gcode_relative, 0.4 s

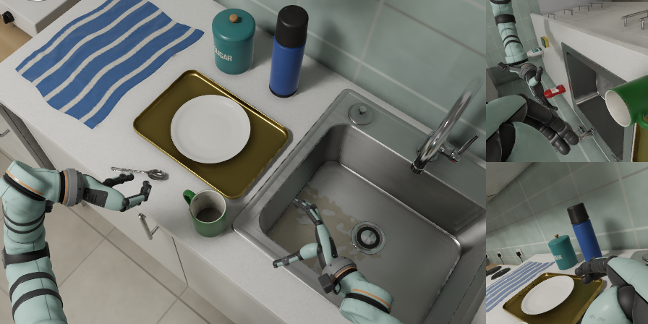R 521 83 193, -29 88 -38, 95 32 3, 81, tips 13 -24 96, 17 103 96, 4 103 98. L 416 357 224, 84 5 -55, -4 100 3, 22, tips 12 -22 105, 18 -56 105, 4 -56 105. Camera 206 -46 1088, 38 28 -88, 61 -79 2

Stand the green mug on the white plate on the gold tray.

T2 G91 G1 X5.2 Y-7.1 Z-27.3 A6.0 B-7.2 C-13.1 S21.9
